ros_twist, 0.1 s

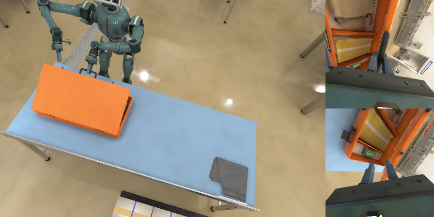R 503 -262 298, 64 23 -74, 46 66 60, 32. L 549 0 316, 82 -1 -58, 58 0 82, 14. Base. Camera 1405 623 1599, -50 0 -87, -25 96 14

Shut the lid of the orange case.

right_twist: {linear: {x: 0.008, y: 0.003, z: 0.013}, angular: {x: 0.27, y: -0.19, z: -0.23}}
right_gripper: {position: 0.033}
left_twist: {linear: {x: -0.053, y: 0.000, z: -0.089}, angular: {x: 0.00, y: 0.00, z: 0.00}}
left_gripper: {position: 0.012}
cmd_vel: {linear: {x: 0.000, y: 0.000}, angular: {z: 0.00}}
